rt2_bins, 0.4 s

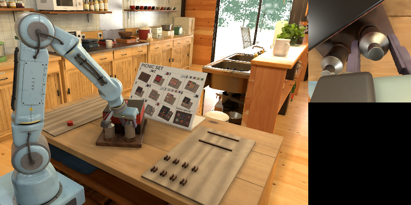R 423 -110 95, 40 1 -91, 18 -98 7, 43. Base. Camera -310 -752 563, 78 52 -36, 56 -83 2

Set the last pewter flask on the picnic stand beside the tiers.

0 129 127 121 139 129 128 119 128 128 128
